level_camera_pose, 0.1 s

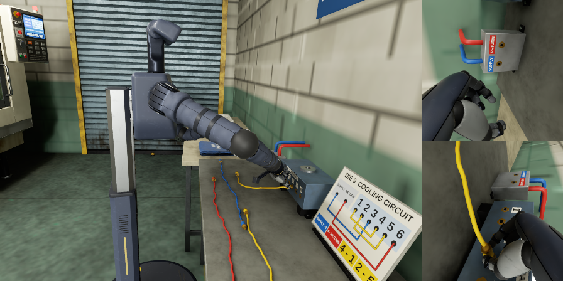R 379 517 1111, 68 73 4, -6 0 100, 4, tips 15 33 124, 16 60 125, 7 45 63, -10 43 55, -22 43 50. L 187 438 1449, 9 70 71, -99 1 12, 20, tips 15 -23 124, 15 -71 126, 6 -44 74, -10 -40 66, -22 -39 60. Base. Camera 1459, 1 27 96, 100 -3 0
R595629528568573504494500600004t500500500i500500500m500500500r500500500l500500500 L547610612509570571401501512020t500500500i500500500m500500500r500500500l500500500 B500500500

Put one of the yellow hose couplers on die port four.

R596629528568573505494500600000t500513496i502487495r500499501l501499500 L547610612509570571401501512019
